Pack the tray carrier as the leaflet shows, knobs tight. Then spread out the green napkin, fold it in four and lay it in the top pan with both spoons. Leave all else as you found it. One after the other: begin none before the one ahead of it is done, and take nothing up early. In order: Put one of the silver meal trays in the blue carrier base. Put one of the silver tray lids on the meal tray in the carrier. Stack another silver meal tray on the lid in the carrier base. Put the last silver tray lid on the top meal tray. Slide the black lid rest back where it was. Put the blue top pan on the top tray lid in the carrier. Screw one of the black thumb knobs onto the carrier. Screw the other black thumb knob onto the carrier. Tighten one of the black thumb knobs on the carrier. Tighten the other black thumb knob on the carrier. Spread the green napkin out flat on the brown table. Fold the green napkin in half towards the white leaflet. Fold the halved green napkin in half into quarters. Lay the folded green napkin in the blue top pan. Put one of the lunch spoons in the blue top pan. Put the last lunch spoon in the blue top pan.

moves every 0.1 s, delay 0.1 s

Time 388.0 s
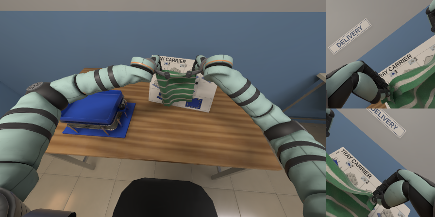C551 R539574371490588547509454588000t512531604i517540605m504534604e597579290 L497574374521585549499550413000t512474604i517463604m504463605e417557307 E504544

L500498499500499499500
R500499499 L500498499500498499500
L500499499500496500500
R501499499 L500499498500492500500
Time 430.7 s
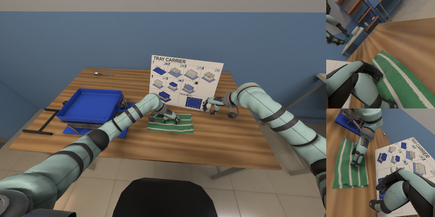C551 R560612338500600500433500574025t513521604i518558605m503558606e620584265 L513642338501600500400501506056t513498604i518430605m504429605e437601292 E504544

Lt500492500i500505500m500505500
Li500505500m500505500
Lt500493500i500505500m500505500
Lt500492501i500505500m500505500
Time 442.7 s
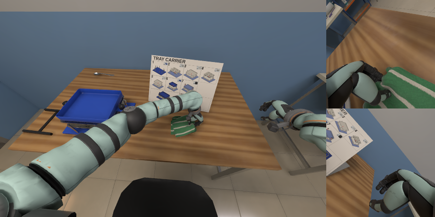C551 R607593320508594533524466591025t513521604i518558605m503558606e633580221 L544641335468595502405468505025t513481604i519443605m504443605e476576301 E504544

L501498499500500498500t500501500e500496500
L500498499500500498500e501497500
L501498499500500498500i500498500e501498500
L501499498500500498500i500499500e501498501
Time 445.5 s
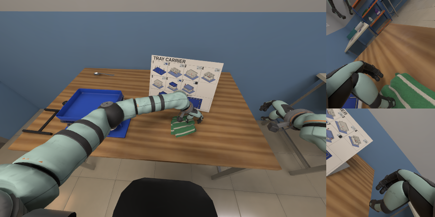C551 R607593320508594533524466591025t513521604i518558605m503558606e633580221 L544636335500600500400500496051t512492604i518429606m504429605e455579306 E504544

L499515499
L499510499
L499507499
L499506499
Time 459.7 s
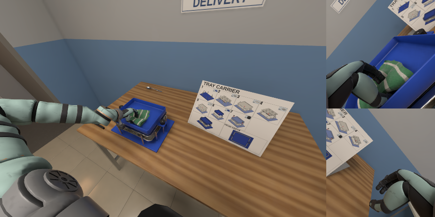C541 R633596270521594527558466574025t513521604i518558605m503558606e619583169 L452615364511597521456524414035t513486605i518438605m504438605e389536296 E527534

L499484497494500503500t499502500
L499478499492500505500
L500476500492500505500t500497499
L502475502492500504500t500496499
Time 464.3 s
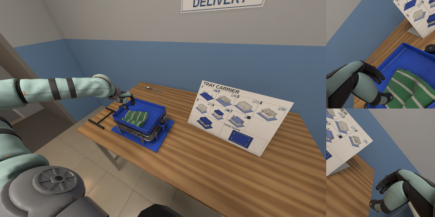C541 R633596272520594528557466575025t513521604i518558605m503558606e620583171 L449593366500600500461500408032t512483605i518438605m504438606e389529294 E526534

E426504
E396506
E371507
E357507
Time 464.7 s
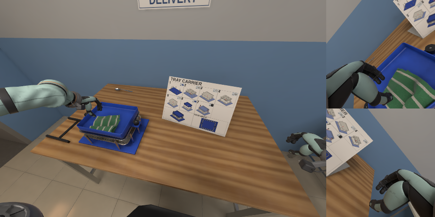C543 R613595311511594533530466589025t513521604i518558605m503558606e632582211 L409592342500600500491500400032t512483605i518438605m504438606e375529255 E508535

E354507
E363507
E383506
E412505
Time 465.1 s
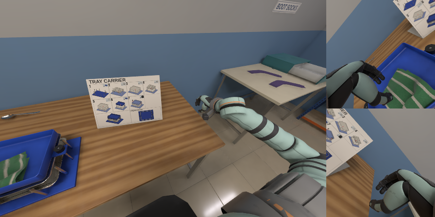C543 R538594362488594532468466588025t513521604i518558605m503558606e615582296 L359591258500600500556500417032t512483605i518438605m504438606e388528169 E469537

E446503
hold
hold
hold
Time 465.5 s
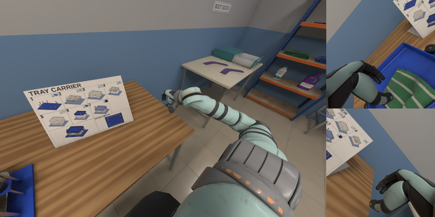C543 R513594366482594529452466581025t513521604i518558605m503558606e601582316 L357591231500600500570500429032t512483605i518438605m504438606e401528148 E458538

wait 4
Rt500497501i500504501m500497498
Rt500489502i499514502m501487489
Rt500478501i497524500m501482476
Rt500474498i495525497m501483464
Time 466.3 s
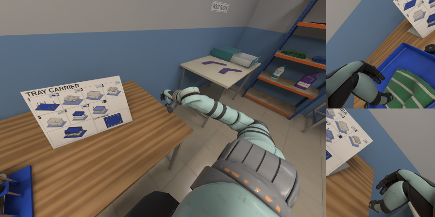C543 R512594366482594529452466581031t512514606i517567607m504549598e601582316 L357591231500600500570500429032t512483605i518438605m504438606e401528148 E458538

Rt500479497i496518497
Rm501497485
Rm501499494
Rm501500496
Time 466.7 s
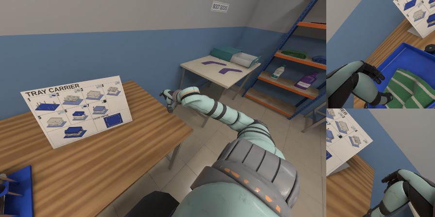C543 R512594366482594529452466581059t512490604i513588604m505536566e601582316 L357591231500600500570500429032t512483605i518438605m504438606e401528148 E458538

R501498500t500506501i500498501
R501494502499501500500t501509499i500493500
R501487505498502499500t500512494i500488494
R501476510495503498500t500513488i500487489
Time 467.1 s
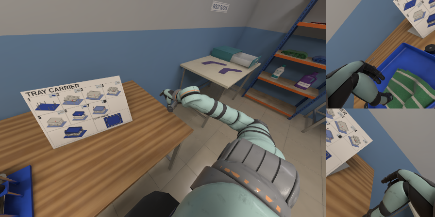C543 R512593367483594528453467582049t513497604i513582605m506536563e600579318 L357591231500600500570500429032t512483605i518438605m504438606e401528148 E458538

R502466516493505497500t500510493i500492495m500500499
R502458520492506496500t500511498i500490499m500500498
R502454521491507495500t500501497i500499496m499500500
R502455520491507496500t500505498i501495498m500500499e486448517
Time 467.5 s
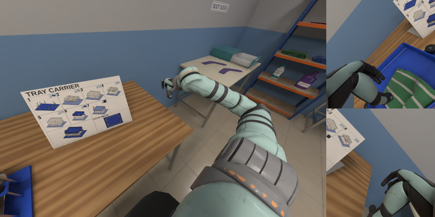C543 R513580373489597520457477587031t513509596i513570598m506536562e597565326 L357591231500600500571500429032t512483605i518438605m504438606e401528148 E458538

R503459518492507497500t501513496i502488496m500500498e484459513
R503470513495505497500t500497499i500503499m500500501
R502481508497503498500t500501500i500498498m500500499
R502490504t500495498i499504497m500500502
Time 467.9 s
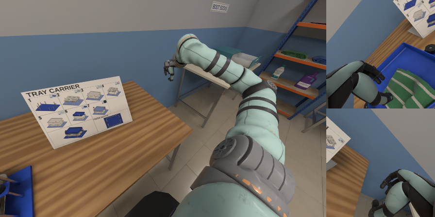C543 R514563381496600509465490593023t513515593i514564594m505536561e590545333 L357592231500600500571500429032t512483605i518438605m504438606e401528148 E458538

Rt500494499i499505498m500500501
hold
hold
hold
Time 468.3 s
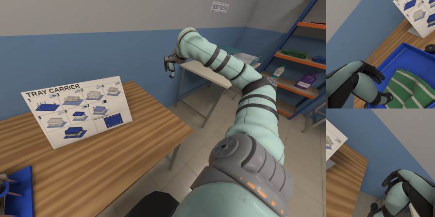C543 R514562382497600508465491593031t513509592i513569592m505536562e590545332 L357592231500600500571500429032t512483605i518438605m504438606e401528148 E458538

B500496500
B499489500
B498480500
B497472500
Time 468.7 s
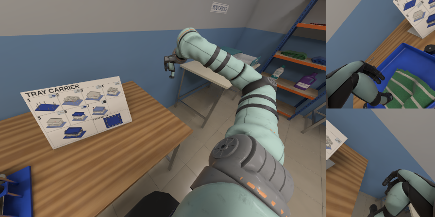C543 R514562382497600509465491593033t513508592i513570592m505536562e593545334 L357592231501600500571500429032t512483605i518438605m504438606e404528150 E458538

B496464500
B495457500
B494450500
B494445501
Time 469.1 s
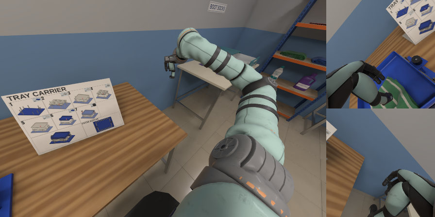C543 R514562382497600508465491593033t513508592i513570592m505536562e593545335 L357592231500600500570500429032t512483605i518438605m504438606e404528150 E458538

B493440501
R502499500 B493436500
B493434500
B493433500
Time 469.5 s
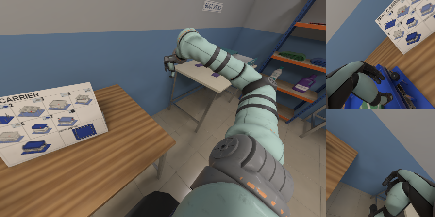C543 R514562382497600509465491593033t513508592i513570592m505536562e594545335 L357592231500600500570500429032t512483605i518438605m504438606e404528151 E458538

B492431500
B492432500
B493433501
B493436501
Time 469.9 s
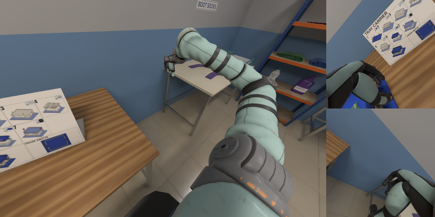C543 R514562382497600508465491593033t513508592i513570592m505536562e593545335 L357592231500600500571500429032t512483605i518438605m504438606e404528150 E458538

B493440500
B494445500
R499497497500500500500 B495451500
B495457500
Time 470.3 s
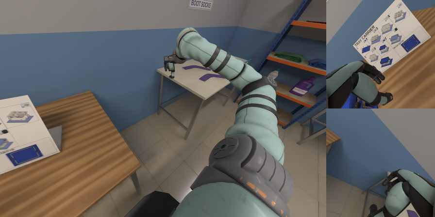C543 R514562382496600508465491593033t513508592i513570592m505536562e591545333 L356591231500600500571500429032t512483605i518438605m504438606e402528149 E458538

B496464500
B497471500
B498480500
B498488500
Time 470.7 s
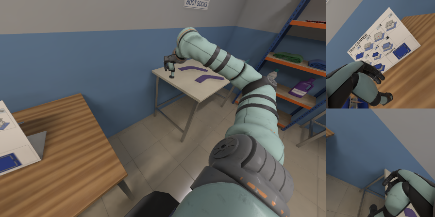C543 R514562382496600508465491593033t513508592i513570592m505536562e589545332 L356591230500600500571500429032t512483605i518438605m504438606e400528147 E458538

B499495501
B500497505
B500495510
B500490517
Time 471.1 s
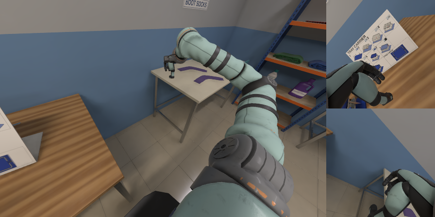C543 R514562382497600508465491593033t513508592i513570592m505536562e590545334 L357592231501600500571500429032t512483605i518438605m504438606e402528148 E458538

B501486524
B501482530
B501478536
B501474541
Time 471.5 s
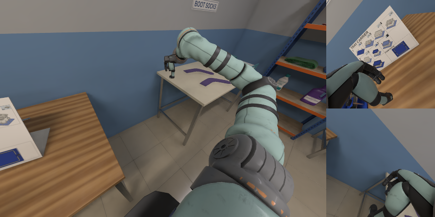C543 R514562382497600508465491593033t513508592i513570592m505536562e590545335 L357592231500600500570500429032t512483605i518438605m504438606e403528147 E458538

B501471547
B501469553
B502466558
B502462562
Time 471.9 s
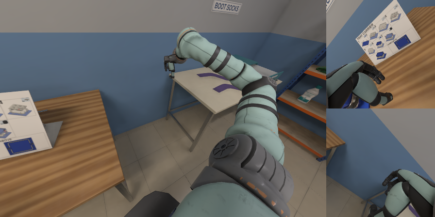C543 R514562382497600508465491593033t513508592i513570592m505536562e589545336 L357592231500600500571500429032t512483605i518438605m504438606e404528147 E458538

R501500501 B502459566
B503458570
B503456573
B503454577
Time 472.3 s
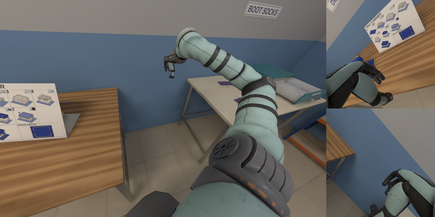C543 R514562382497600508465491593033t513508592i513570592m505536562e590545333 L357592231500600500571500429032t512483605i518438605m504438606e401528148 E458538

B503452579
B504451580
B504451582
B504450583
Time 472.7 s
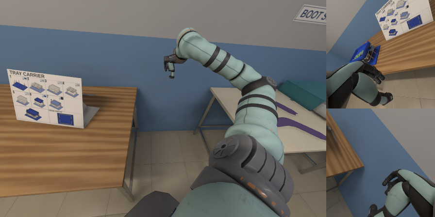C543 R514562382497600508465491593033t513508592i513570592m505536562e588545338 L356592231500600500571500429032t512483605i518438605m504438606e405528147 E458538

B504450583
B504450583
B503451582
B503451581
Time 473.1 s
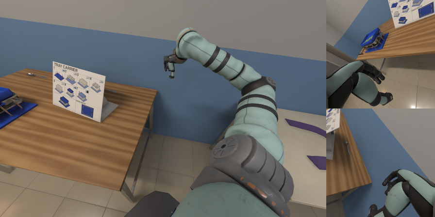C543 R514562382497600508465491593033t513508592i513570592m505536562e588545337 L356592231500600500571500429032t512483605i518438605m504438606e405528147 E458538

B504452579
B504453577
B503455575
B503457571
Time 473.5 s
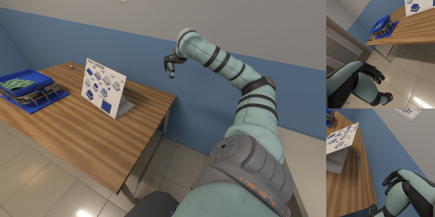C543 R514562382497600508465491593033t513508592i513570592m505536562e588545337 L356592231500600500570500429032t512483605i518438605m504438606e404529147 E458538

B503460567
B502462563
B501465559
B502467554
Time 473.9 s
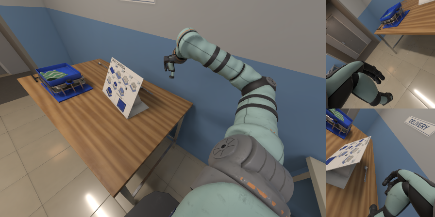C543 R514562382497600508465491593033t513508592i513570592m505536562e589545335 L357592231500600500570500429032t512483605i518438605m504438606e404528147 E458538

B502470548
B501474543
B501478538
B501481532
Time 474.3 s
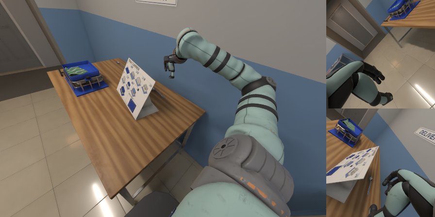C543 R514562382496600508465491593033t513508592i513570592m505536562e589545334 L356592231500600500570500429032t512483605i518438605m504438606e402528147 E458538

B500485525
B500489518
B500492512
B500496506
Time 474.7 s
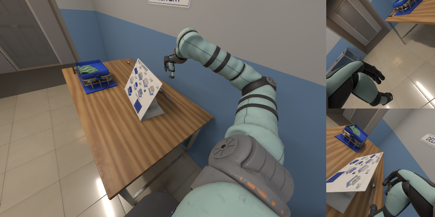C543 R514562382496600508465491593033t513508592i513570592m505536562e590545333 L357592231500600500570500429032t512483605i518438605m504438606e401528148 E458538

B499495509
B498487522
B497479537
B496475542
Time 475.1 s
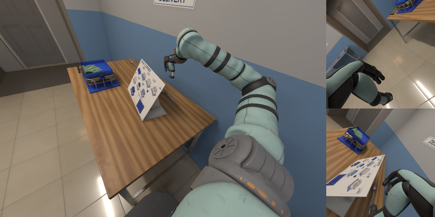C543 R514562382497600508465491593033t513508592i513570592m505536562e591545336 L357592231501600500571500429032t512483605i518438605m504438606e405528148 E458538

B496478536
B498488520
hold
B500500501
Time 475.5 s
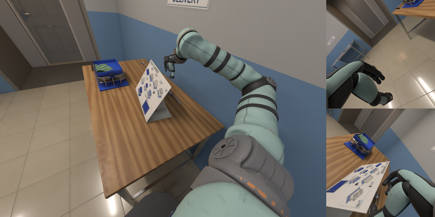C543 R513563382496600508466491593033t513508592i513570592m505536562e587545331 L356590230500600500571500429032t512483605i518438605m504438606e398528147 E458538

B500499503
B500498505
B499496506
B499495507
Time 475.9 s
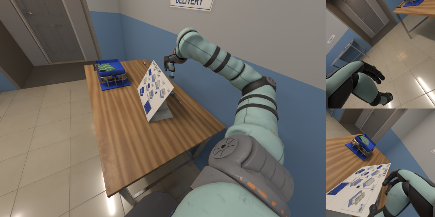C543 R514562382497600508465491593033t513508592i513570592m505536562e591545333 L357592231501600500570500429032t512483605i518438605m504438606e403528148 E458538

B499494509
B499494510
B499494511
B499493513
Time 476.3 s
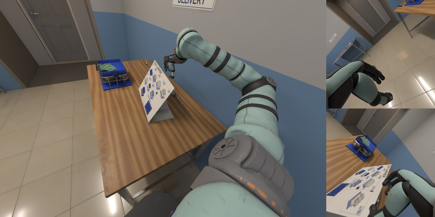C543 R514562382497600508465491593033t513508592i513570592m505536562e590545333 L357592231500600500571500429032t512483605i518438605m504438606e401528148 E458538

B498492514
B498491514
B498491515
B498491516
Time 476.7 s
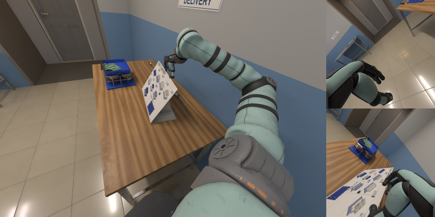C543 R514562382497600508465491593033t513508592i513570592m505536562e590545333 L357592231500600500570500429032t512483605i518438605m504438606e402528148 E458538

B499491516
B499490517
B498490518
B498490517
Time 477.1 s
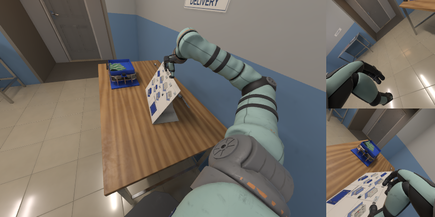C543 R514562382497600508465491593033t513508592i513570592m505536562e590545333 L357592231501600500571500429032t512483605i518438605m504438606e402528148 E458538

B498490517
B498490517
B498490517
B499490517
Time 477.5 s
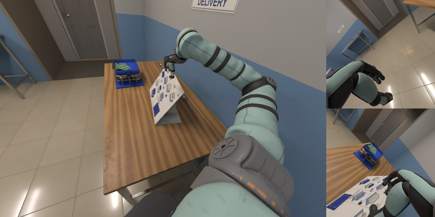C543 R514562382497600508465491593033t513508592i513570592m505536562e590545333 L357592231500600500571500429032t512483605i518438605m504438606e402528148 E458538

B499490516
B498491515
B498492515
B499492514
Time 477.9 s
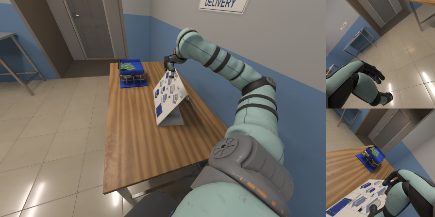C543 R514562382497600508465491593033t513508592i513570592m505536562e590545333 L357592231500600500570500429032t512483605i518438605m504438606e402528147 E458538

B499492513
B499493512
B499494511
B499495509
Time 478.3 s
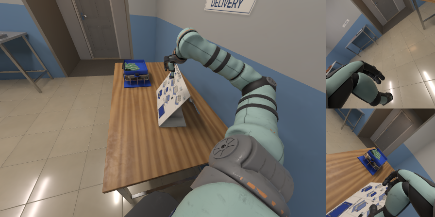C543 R514562382497600508465491593033t513508592i513570592m505536562e590545333 L357592231500600500571500429032t512483605i518438605m504438606e401528148 E458538

B499495508
B499496507
B499497505
B500498503
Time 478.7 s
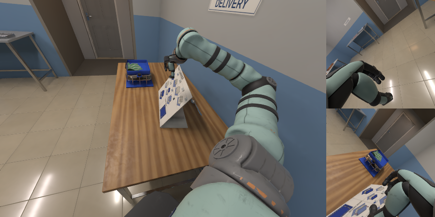C543 R514562382497600508465491593033t513508592i513570592m505536562e590545333 L357592231500600500570500429032t512483605i518438605m504438606e401528148 E458538

B500499502
hold
hold
hold
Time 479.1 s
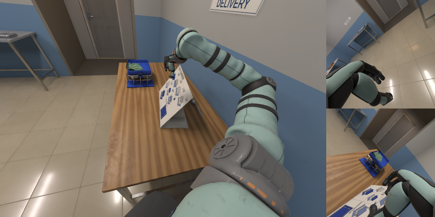C543 R514562382497600508465491593033t513508592i513570592m505536562e590545332 L357592231500600500571500429032t512483605i518438605m504438606e401528148 E458538

hold
hold
hold
hold
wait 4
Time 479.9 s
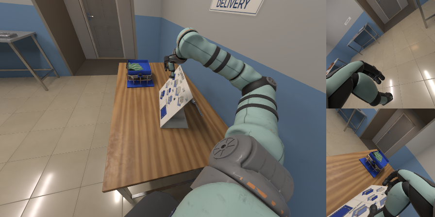C543 R514562382497600508465491593033t513508592i513570592m505536562e590545333 L357592231500600500571500429032t512483605i518438605m504438606e401528148 E458538

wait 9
R507499500500502500500t500503498i500497499
R515499501499505500500t500509498i501491499
R527499503498510500500t501512499i501489500
R538499504498513500500t500505500i500495500e517499486
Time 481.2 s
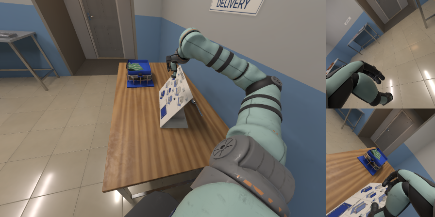C543 R520562383497600507473493596022t513515591i514563592m505536562e594542329 L357592231500600500570500429032t512483605i518438605m504438606e401528148 E458538

R545500504497516500500i500495500e515512489
R549501506497518499500t500499500i500497500
R550500507497518499500t500501500
R550500506496518499500t500503500i500499500
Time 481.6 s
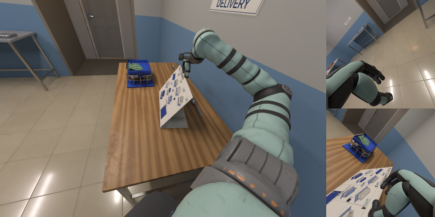C543 R540563386498600503498497600018t513517591i514558592m505536562e600549325 L357592231500600500570500429032t512483605i518438605m504438606e401528148 E458538

R549501506496518499500t500502499i500498499
R548502507497518499500t501506498i501493497m500500498
R544505509497518499500t500501500i500499500m500501500
R540509511497519500500t501501501i500502501
